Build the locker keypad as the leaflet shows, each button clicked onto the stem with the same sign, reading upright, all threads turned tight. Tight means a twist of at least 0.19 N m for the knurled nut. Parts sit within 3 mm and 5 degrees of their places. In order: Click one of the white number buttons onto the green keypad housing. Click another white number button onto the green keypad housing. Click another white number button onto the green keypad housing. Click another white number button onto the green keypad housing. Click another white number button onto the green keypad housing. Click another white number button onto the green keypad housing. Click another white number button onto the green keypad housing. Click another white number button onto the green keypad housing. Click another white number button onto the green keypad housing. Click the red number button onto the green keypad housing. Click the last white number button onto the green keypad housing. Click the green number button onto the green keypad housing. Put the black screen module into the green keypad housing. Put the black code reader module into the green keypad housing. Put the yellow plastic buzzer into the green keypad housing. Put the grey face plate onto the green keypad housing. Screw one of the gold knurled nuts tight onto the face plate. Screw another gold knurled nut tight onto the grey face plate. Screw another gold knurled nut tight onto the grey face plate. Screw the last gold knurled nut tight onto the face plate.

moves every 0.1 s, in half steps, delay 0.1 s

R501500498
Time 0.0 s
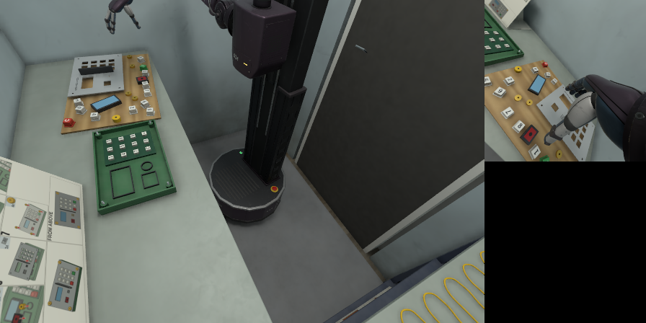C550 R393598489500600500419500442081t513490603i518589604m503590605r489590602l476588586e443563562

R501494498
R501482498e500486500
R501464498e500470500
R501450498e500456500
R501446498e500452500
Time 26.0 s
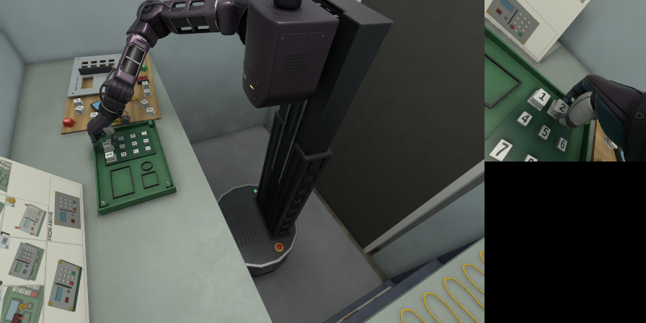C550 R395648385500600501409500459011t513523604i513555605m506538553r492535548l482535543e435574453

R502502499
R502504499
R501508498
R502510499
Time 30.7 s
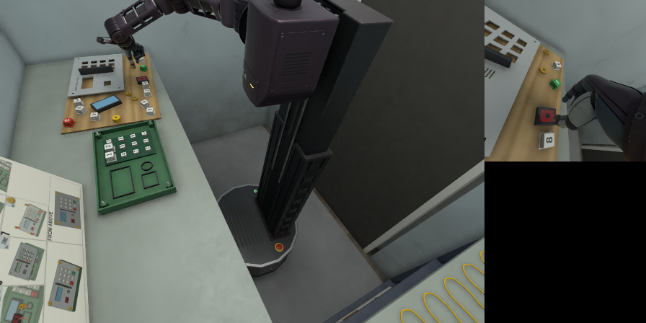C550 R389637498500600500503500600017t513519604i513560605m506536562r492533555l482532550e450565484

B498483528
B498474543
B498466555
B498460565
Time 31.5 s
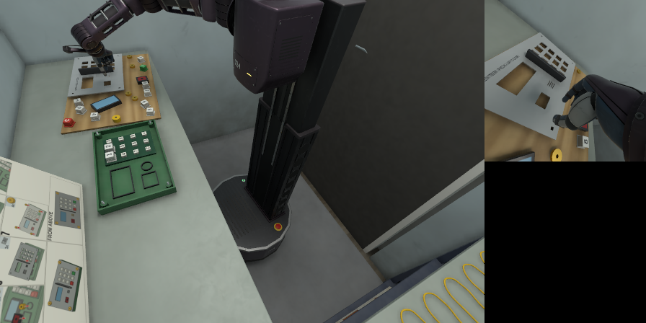C550 R358637474500600500474500597017t513519604i513560605m506536562r492533555l482532550e418565478

B498459568
B498464560
B498471547
B499479534
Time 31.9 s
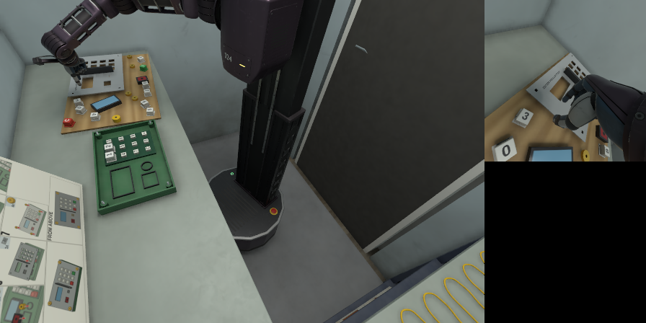C550 R342637455500600500456500590017t513519604i513560605m506536562r492533555l482532550e402565470

B499488519
hold
hold
hold
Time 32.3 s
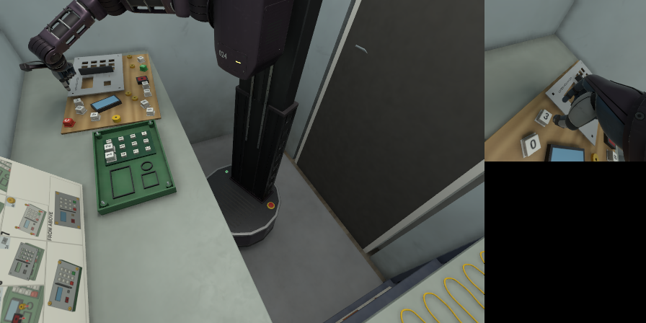C550 R339637449500600500452500588017t513519604i513560605m506536562r492533555l482532550e399565469

hold
hold
hold
hold
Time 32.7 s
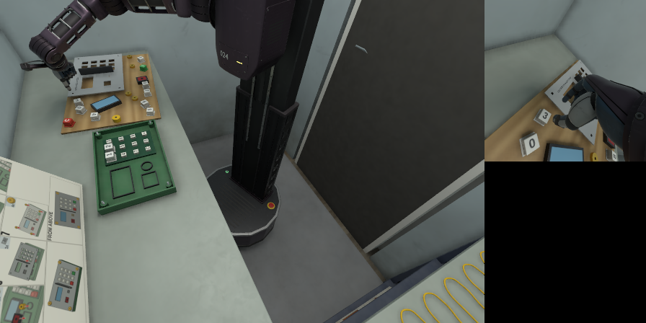C550 R339637450500600500452500588017t513519604i513560605m506536562r492533555l482532550e399565469

hold
R504516499t500497500i500503500
R504538501500498500500
R504558501
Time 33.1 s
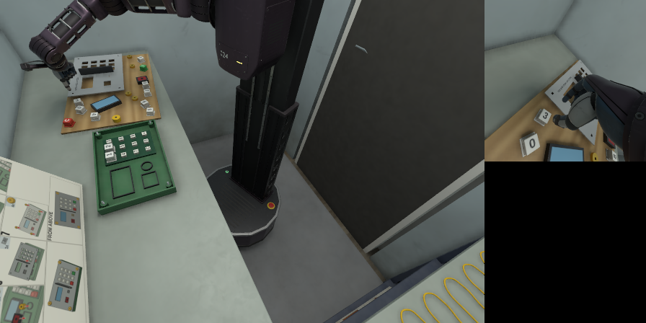C550 R339639450500600500452500588019t513518604i513561605m506536562r492533555l482532550e399567468

R504566501500498500500
R504562499
R504548499
R504530499
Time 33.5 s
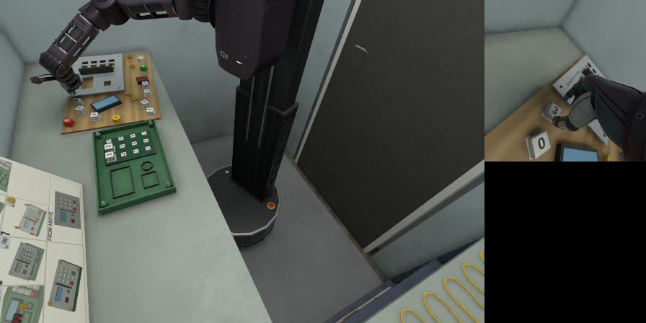C550 R340650450500600500451500587021t513516604i513563605m506536562r492533555l482532550e399572464

R504518501
hold
hold
R502498499
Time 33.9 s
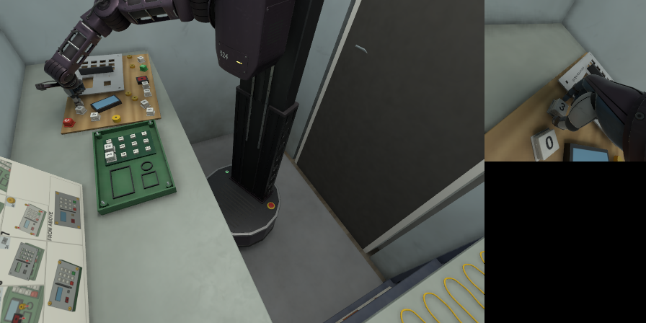C550 R340655450500600500451500587021t513516604i513563605m506536562r492533555l482532550e399575462

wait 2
Rt500505500i500495500
hold
Rt500505500i500495500
Rt500504500i500495500
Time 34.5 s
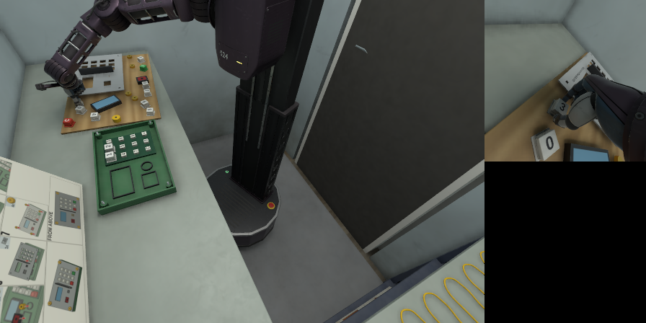C550 R340655450500600500451500587014t513520604i513558605m506536562r492533555l482532550e399575462

Rt500504500i500495500
Ri500497500
Rt500504499i501495499
Rt501509498i502490497m500500498r500500498l500501498
Rt501514496i502485495m500500497l501500498
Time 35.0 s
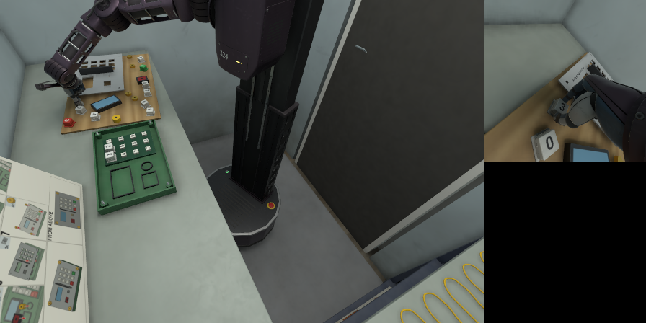C550 R340655450500600500451500587012t513522604i513556606m506536562r492533555l482532550e399575462

Rr500500497l501500498
R502484499t501515496i501486496m500500497l500500498
R502458499i502486496m500500497r500500498l500500498
R510428493500494500500r500500498l500500498
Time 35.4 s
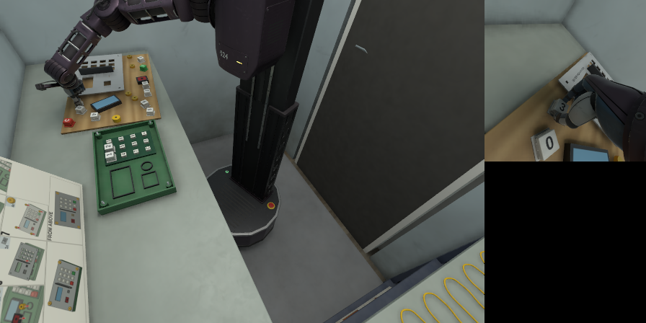C550 R340653450500600500451500587011t513522604i513555605m506536558r492533552l483533547e399573464

R523406479500484500500m500500497r500500498l500500498e499442548
R541416460500468500500e503438549
R558450440500454500500m500500498r500500498l500501498e504454536
R571484428500444500500e506476528
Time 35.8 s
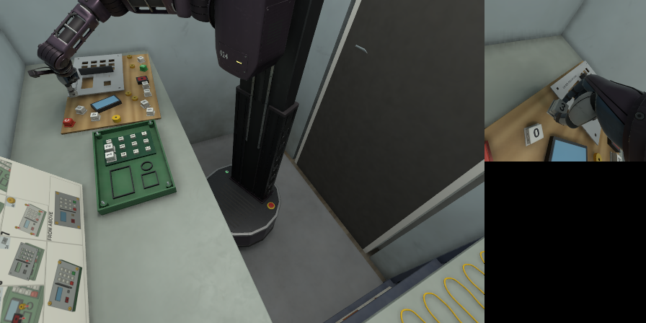C550 R344638444500600500439500579011t513523604i513555605m506537555r492533550l482533545e399563472

R574498423500440500500m500501498r500501498e502490516
R574498421499440498500
R572500424499440498500
R572498424499442498500
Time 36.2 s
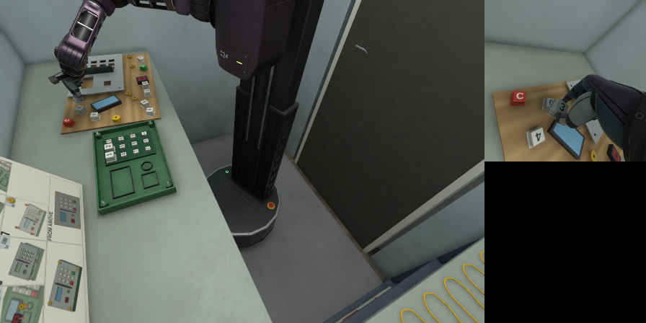C550 R357637431499600500416499554011t513523604i513555605m506537553r492534548l482534544e400561474

R574500423500440500500r499501499l500501499
R574500423500442500500
R574500421499440498500
R574498421499440498500
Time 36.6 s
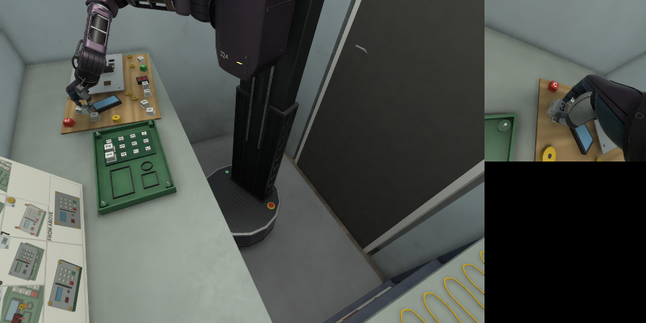C550 R372637415500600500401500512011t513523604i513555605m506537553r491535547l482535543e399562471

R572498424498440499500
R571506426498444501500e494500464
R568518429500446500500
R553534444500458500500
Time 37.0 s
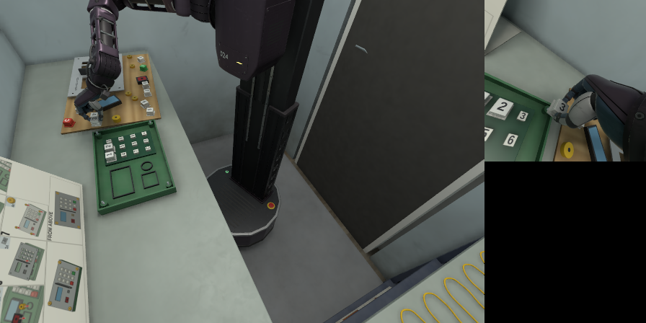C550 R386638400500600500404500473011t513523604i513555605m506537553r491535547l482535543e398562464

R529552471499476498500
R510552493
R502536501
R502516499
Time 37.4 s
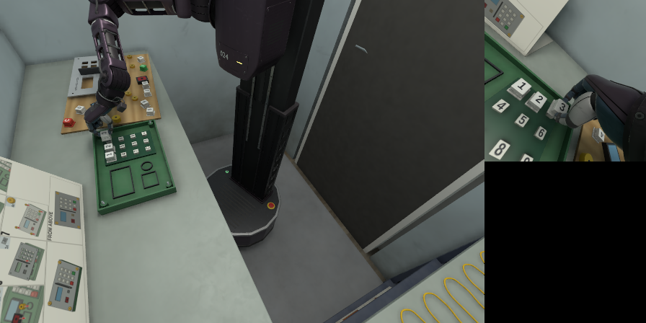C550 R391647395501600500409501459011t513523604i513555605m506537553r491535547l482535543e398567460

R502506499
hold
hold
hold
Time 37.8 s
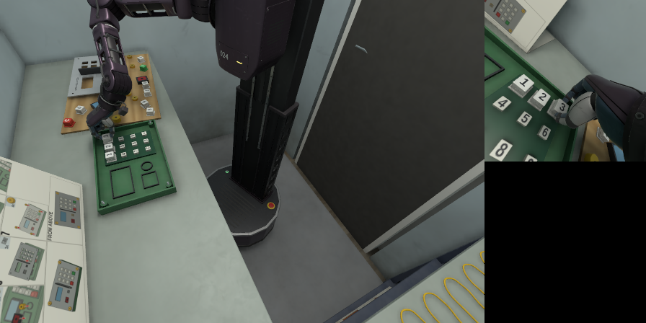C550 R391649395501600500409501459011t513523604i513555605m506537553r491535547l482535543e398567460

hold
R502498499
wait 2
R502500501501502502500
R502502501499504502500
R502504501
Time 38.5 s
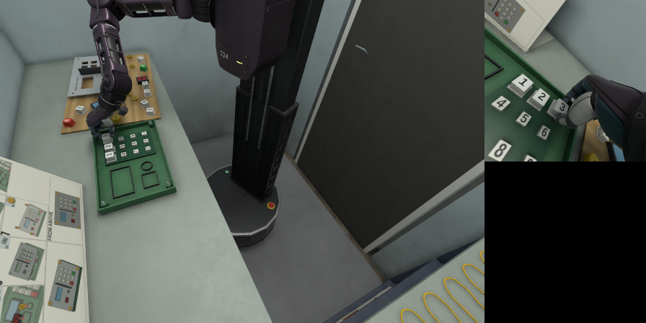C550 R391649395500600500408500460011t513523604i513555605m506537553r491535547l482535543e398568460

R502508499500502500500
R502510499
R502512499
R502512499
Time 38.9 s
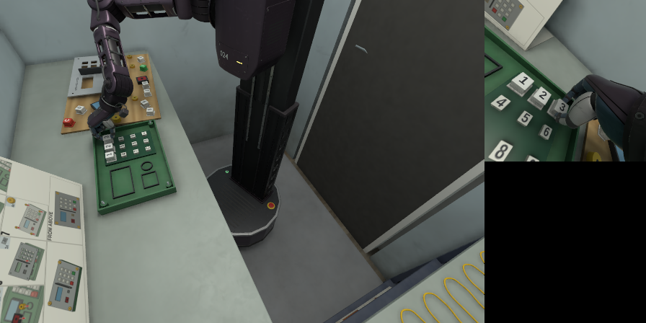C550 R390651395500600500408500461011t513523604i513555605m506537553r491535547l482535543e398569459

R502514499
R504512499
R502512499
Re500500492
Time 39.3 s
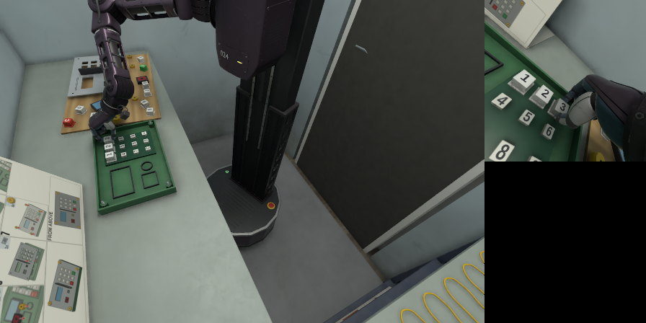C550 R391652395500600499408500461011t512523604i513555605m506537553r491535547l482535543e398570459

hold
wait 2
R502504499500500500500t501508498i501493498r500501500
R502500499t501500500i500499500r500500499
R502498499t500498500i500502500r500499500
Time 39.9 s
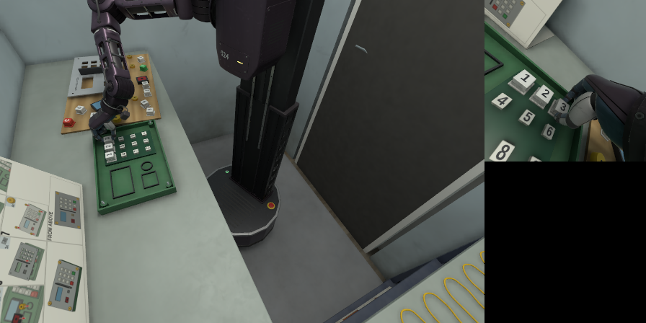C550 R391652395500600499408499461011t512523604i512556605m506537553r491535547l482535543e398569458

R502492499t500496500i500503500r500499500
R502466499
R499438502501496502500r500501500
R488424518500478500500i500501500m500499504r500500502l500498502
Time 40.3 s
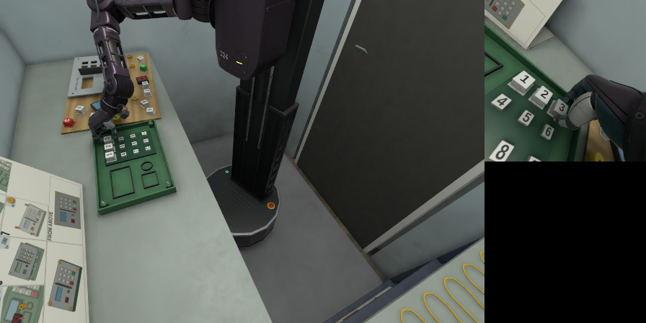C550 R390648395500600499408500461016t512519604i512558605m506537553r492534547l482535543e398566461

R477430536500460500500i500501500m500500505r500500504l500499504
R464456549500444500500m500500505r500499504
R461482552500438500500m499500505l500500502e528496602
R459498555502434499500m499500504r500500504l500500501e529504588
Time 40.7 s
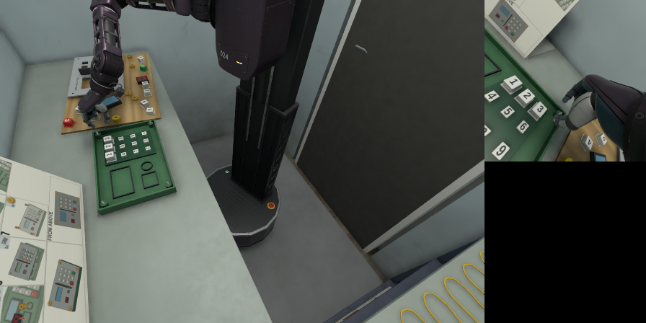C550 R386638400500600499419499441017t512519604i512559605m506537557r492534551l482534546e400561474

R461500554502434499500m500499503l500500501e528504571
R463498548500442500500m500500502l500500501
R466498543498448501500r500500502l500500501
R469498538499452502500l500500501
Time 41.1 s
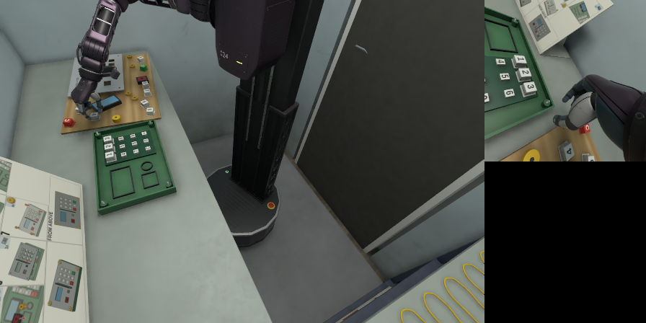C550 R378637412501600500454500411017t512518604i512560605m505536562r492534554l481534547e406561489

R471500537501452502500l501500501e508508512
R471500539500450500500l501500501e506514507
R470500542500446500500e501516498
R465498545500440500500l500500501
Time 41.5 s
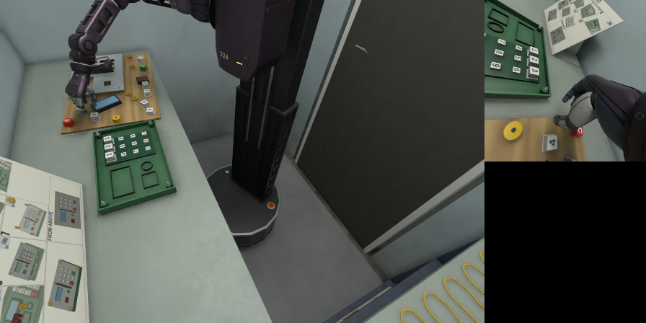C550 R371637420500600500484500401017t512518604i512560605m505536562r492534556l482533549e406563491

R468498542500442500500
R474498534500452500500
R484498523498468501500
R491498513500480500500
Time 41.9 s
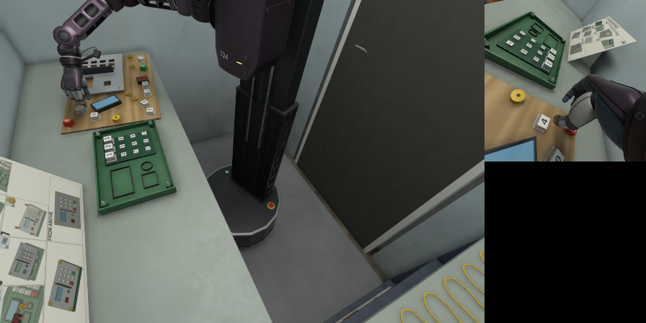C550 R365637428500600500519500402017t512518604i512560605m505536562r492534556l482533549e404565487

R496498507500490500500
hold
hold
hold
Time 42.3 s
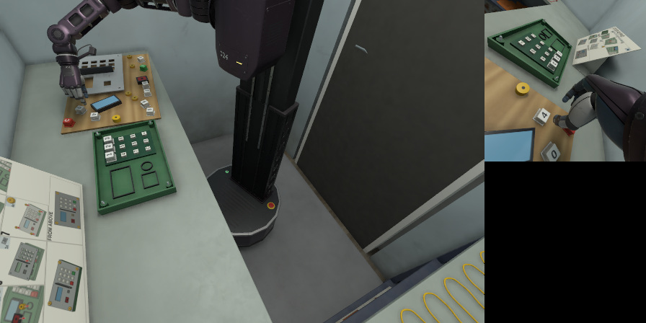C550 R364637429500600499525499403017t512518604i512560605m505536562r492534556l482533549e404565486

R504518499502500501500t500497500i500503500
R504538499
R502560499
R502566499
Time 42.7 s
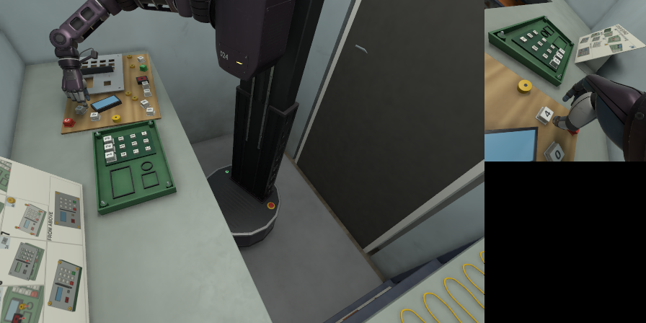C550 R364643429500600500525500403021t512516604i513563605m505537562r492534556l482533549e403568483

R502562499
R502550499
R502532499
R504518501
